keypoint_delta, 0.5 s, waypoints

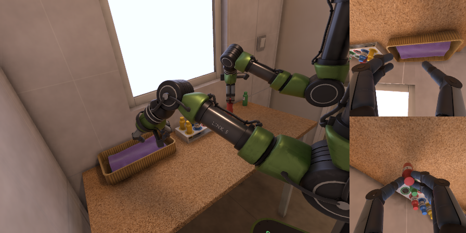R 242 354 819, 0 100 -1, -22 -1 -97, 11, tips 0 -14 144, 12 15 146, -12 13 146. L -122 325 501, -17 82 55, -96 0 -29, 60, tips 0 39 146, 12 -38 147, -12 -38 147. Base. Camera 517, -6 45 89, 99 13 0

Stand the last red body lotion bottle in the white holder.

R426496449498501488503501509t500510496i500490497m500492497 L500500500496500499504500501t500500500i500500500m500500500 B500500500
